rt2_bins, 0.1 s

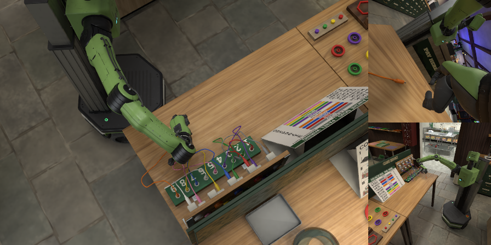R 412 -494 917, 36 39 -85, -52 84 17, 9, tips 18 30 107, 18 64 108, 7 44 74, -10 40 66. Base. Camera 481 -1100 2512, -4 36 -93, 100 -3 -6

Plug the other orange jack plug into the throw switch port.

0 122 129 117 130 129 134 230 128 128 128 128 128 128 128 128 128 128 128 128 128 128 128
